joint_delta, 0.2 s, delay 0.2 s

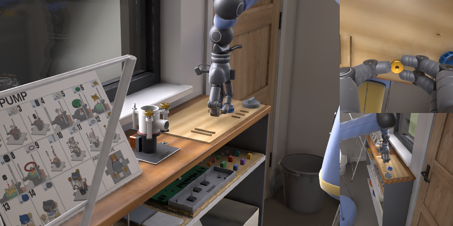R joints 119 33 -118 127 -67 13 -101, 599 -121 898, 0 0 -100, 21 -98 0, 15, tips 0 -21 159, 15 17 160, -15 16 160. Torso joints 579. Camera -175 1274 1427, 54 -78 -32, -82 -57 0

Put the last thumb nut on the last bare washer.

R518459523472497541520485t500502499i500497499m500498499
